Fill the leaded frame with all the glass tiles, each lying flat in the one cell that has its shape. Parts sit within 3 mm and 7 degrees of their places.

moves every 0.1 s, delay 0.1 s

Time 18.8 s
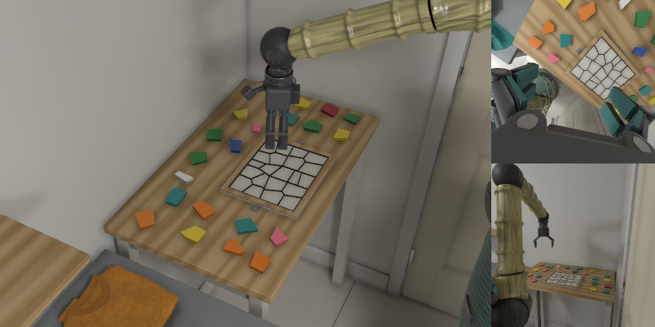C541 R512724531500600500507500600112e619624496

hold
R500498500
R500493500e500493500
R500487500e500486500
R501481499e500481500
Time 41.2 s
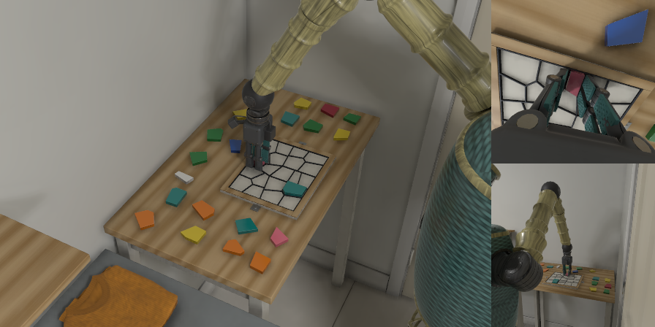C541 R502787579500600500548500588030e558628543

R500486498500499500525
R498485489500497500500
R496487478500493500500
R494491465500488500500
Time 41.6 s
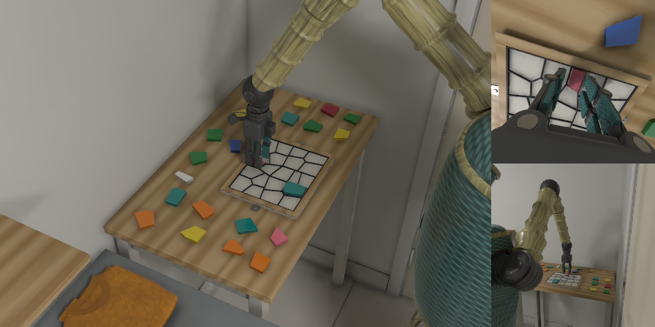C541 R502782577500600500546500589047e560625540

R492493454500485500500
R490496445500482500500
R490500442500480500500
R491502451500483500500
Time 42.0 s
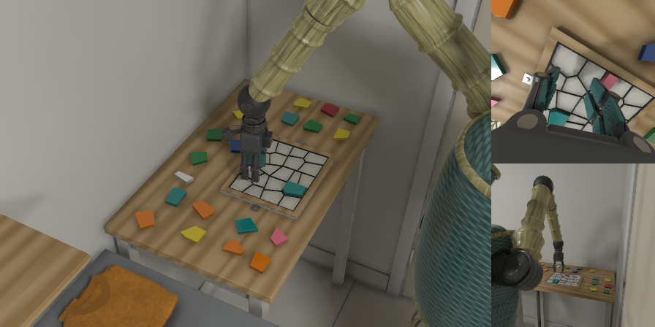C541 R498779557500600500525500597055e560621530

R493504462499488500500e497501490
R495504468499489500500e499502500
R495504470499489500500e498502499
R495503472499491500500e497503499
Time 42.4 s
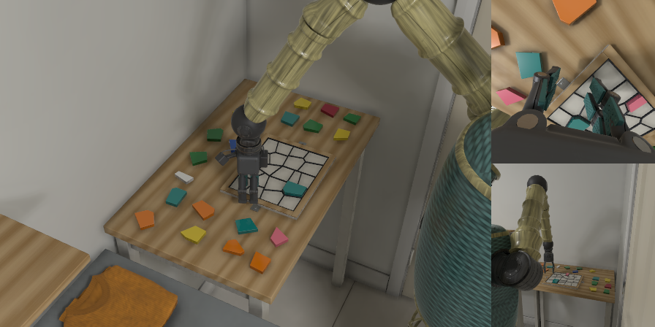C541 R495780539500600501503499600055e559621524

R495504473500492500500e497503502
R496504475500491500500
R496504477499491500500e497504500
R496503476499492500500e497504503
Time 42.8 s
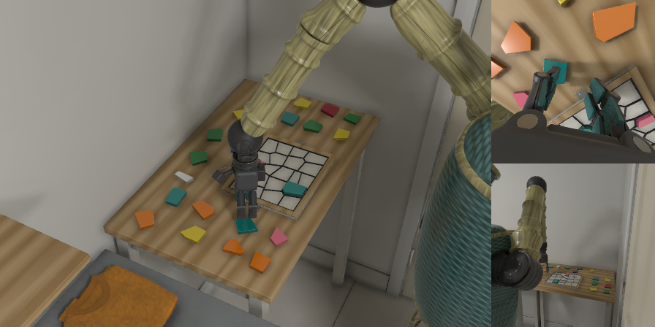C541 R493782527500600500489500599055e557623523

R496503477500493500500e497504505
R497501486500496500500
hold
hold
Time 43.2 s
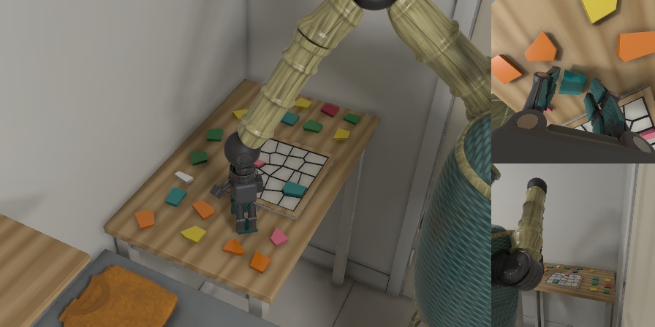C541 R491783518500600500479500598055e556624523

hold
hold
R501505500
R501510500
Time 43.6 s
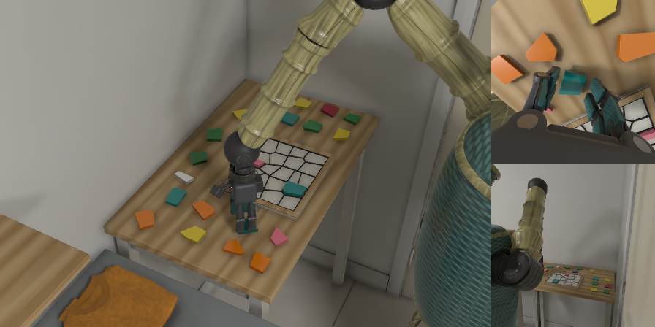C541 R491783518500600500479500598055e556624524

R501511500
R500509501
R500506501
hold
